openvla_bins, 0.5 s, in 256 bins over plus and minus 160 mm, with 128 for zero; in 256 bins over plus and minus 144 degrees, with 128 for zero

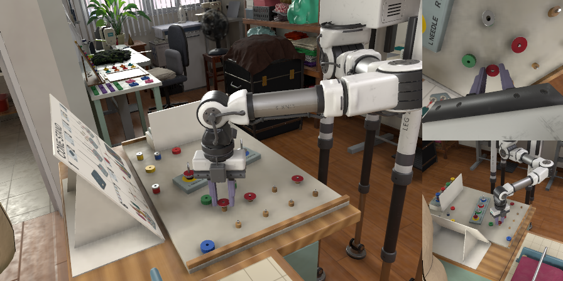R 28 138 770, 9 89 44, 99 -3 -16, 28. Base. Camera 501, -10 -89 -44

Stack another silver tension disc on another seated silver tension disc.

110 74 176 128 128 128 2 128 128 128
